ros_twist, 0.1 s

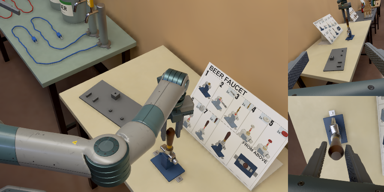R 661 -440 205, 0 -1 -100, 94 -35 1, 41. L 408 356 329, 43 -89 -16, -90 -42 -9, 128. Base. Camera 143 -991 1209, 40 55 -73, 81 -59 0

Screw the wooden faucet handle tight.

right_twist: {linear: {x: -0.008, y: -0.003, z: -0.007}, angular: {x: 0.07, y: 0.05, z: 2.03}}
right_gripper: {position: 0.041}
left_twist: {linear: {x: 0.000, y: 0.000, z: 0.000}, angular: {x: 0.00, y: 0.00, z: 0.00}}
left_gripper: {position: 0.128}
cmd_vel: {linear: {x: 0.000, y: 0.000}, angular: {z: 0.00}}
